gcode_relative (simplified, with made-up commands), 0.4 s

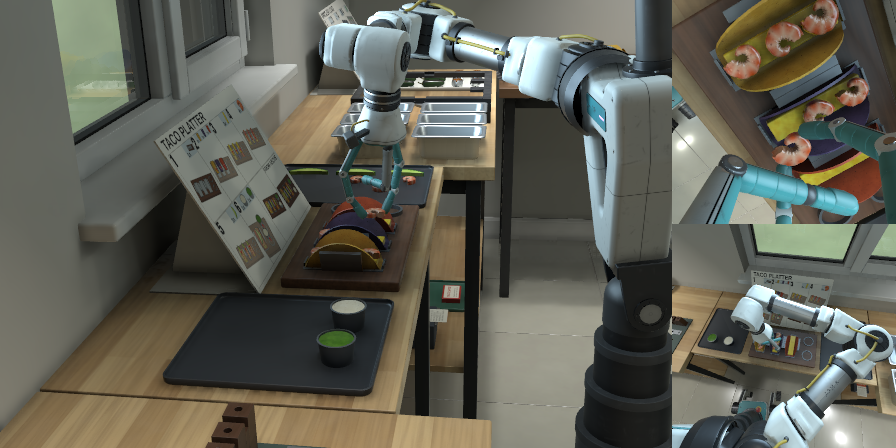R 411 -180 90, 7 -17 -98, 40 -90 18, 54, tips 0 53 154, 19 10 200, -22 12 200. Camera 385 1229 614, 6 -93 -36, -100 -5 -4

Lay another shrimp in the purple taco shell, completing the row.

G91 G1 X0.4 Y0.7 Z-10.3 A0.0 B0.0 C0.0 S39.1
